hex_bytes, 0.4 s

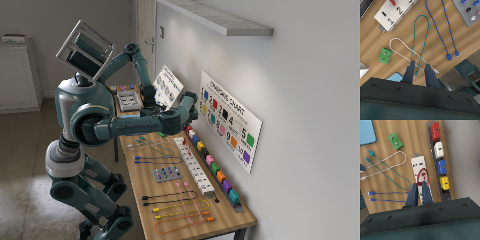R 72 758 1279, -6 96 27, 95 -3 31, 11. L -109 781 1298, 8 100 -5, -59 1 -81, 26. Base. Camera 910, 3 49 87, 100 -6 0

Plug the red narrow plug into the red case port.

C77972A7D7A4AAF7DAFFB7588978207FD7C07B3C42800800800
